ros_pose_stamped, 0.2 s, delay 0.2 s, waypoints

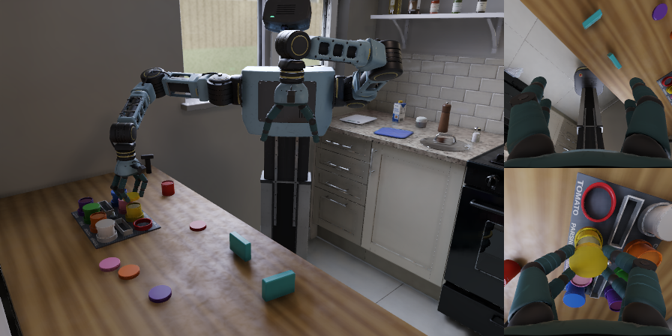R 288 -523 94, 0 0 -100, 85 -53 0, 35, tips 20 -25 129, 19 27 131, -19 28 131, -19 -26 130. L 486 18 378, 0 0 -100, 0 -100 0, 112, tips 19 66 131, 19 -66 131, -19 -66 131, -19 66 131. Base. Camera 1446 32 648, -93 -11 -35, -11 99 0
right_pose: {position: {x: 0.2882, y: -0.5227, z: 0.0942}, orientation: {x: -0.875, y: -0.485, z: 0.002, w: 0.000}}
right_gripper: {position: 0.0351}
right_thumb: {thumb_x: 0.0201, thumb_y: -0.0245, thumb_z: 0.1294}
right_index: {index_x: 0.0186, index_y: 0.0268, index_z: 0.1306}
right_middle: {middle_x: -0.0186, middle_y: 0.0277, middle_z: 0.1307}
right_ring: {ring_x: -0.0186, ring_y: -0.0264, ring_z: 0.1301}
left_pose: {position: {x: 0.4856, y: 0.0184, z: 0.3783}, orientation: {x: -1.000, y: 0.000, z: 0.001, w: 0.001}}
left_gripper: {position: 0.1117}
left_thumb: {thumb_x: 0.0186, thumb_y: 0.0661, thumb_z: 0.1310}
left_index: {index_x: 0.0186, index_y: -0.0661, index_z: 0.1310}
left_middle: {middle_x: -0.0186, middle_y: -0.0661, middle_z: 0.1310}
left_ring: {ring_x: -0.0186, ring_y: 0.0661, ring_z: 0.1310}
base: {forward: 0.0000, left: 0.0000, turn_left: 0.000}

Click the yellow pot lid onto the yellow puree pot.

right_pose: {position: {x: 0.2925, y: -0.5206, z: 0.0853}, orientation: {x: -0.877, y: -0.481, z: -0.002, w: -0.001}}
right_gripper: {position: 0.0206}
right_thumb: {thumb_x: 0.0188, thumb_y: 0.0074, thumb_z: 0.1144}
right_index: {index_x: 0.0186, index_y: -0.0196, index_z: 0.1028}
right_middle: {middle_x: -0.0186, middle_y: -0.0195, middle_z: 0.1020}
right_ring: {ring_x: -0.0186, ring_y: 0.0183, ring_z: 0.1038}
left_pose: {position: {x: 0.4846, y: 0.0176, z: 0.3786}, orientation: {x: -1.000, y: 0.000, z: 0.001, w: 0.001}}
base: {forward: 0.0000, left: -0.0001, turn_left: 0.000}
